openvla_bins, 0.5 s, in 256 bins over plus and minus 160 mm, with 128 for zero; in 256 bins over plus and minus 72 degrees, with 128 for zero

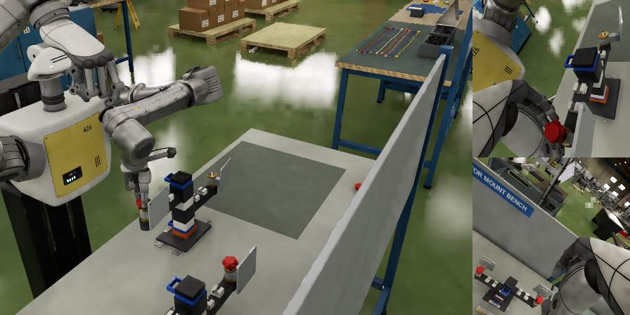R -251 -100 805, -1 87 49, 86 26 -44, 22, tips 15 24 122, 17 78 123, 7 47 80, -11 43 71. L -253 117 1210, 4 94 35, 35 32 -88, 32, tips 15 -26 134, 26 -74 135, 7 -74 135, -11 -45 61. Base. Camera 940, 1 -87 -50

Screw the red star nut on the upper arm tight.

128 128 128 128 128 128 54 128 128 128 128 128 128 128 128 128 128 128 128 128 128 128 127 183 159 42 128 127 128 128 127 128 128 128 128 128 127 127 128 128 128
